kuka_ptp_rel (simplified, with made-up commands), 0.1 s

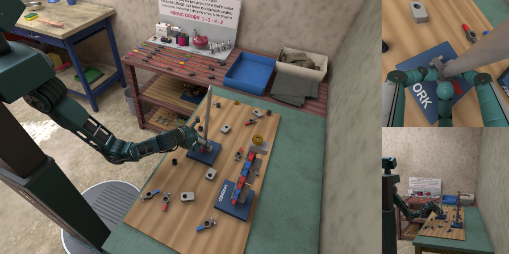R joints 77 27 100 54 -95 79, 325 -498 62, 39 -56 -73, -86 -51 -7, 27, tips 0 -22 144, 20 11 155, 19 -11 99. Torso joints 546. Base. Camera -255 -682 842, 63 27 -73, 40 -91 2

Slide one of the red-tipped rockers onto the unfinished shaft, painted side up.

GRIP(13.0)
